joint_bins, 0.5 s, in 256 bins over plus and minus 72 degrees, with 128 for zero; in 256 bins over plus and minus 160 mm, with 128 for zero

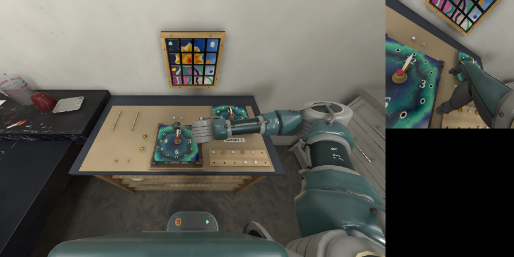R joints 79 35 -103 122 35 -88 108, 470 -45 912, -1 0 -100, 97 -24 -1, 96, tips 15 -10 124, 24 100 126, 6 104 125, -10 40 66, -21 39 59. Torso joints 742. Base. Head 0 54. Camera 127 -2 1454, 59 0 -81, 0 -100 0

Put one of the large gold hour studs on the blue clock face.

126 140 124 134 120 137 122 130 128 146 128 128 111 128 128 112 129 128 128 128 128 128 128 128 128 128 128 128 128
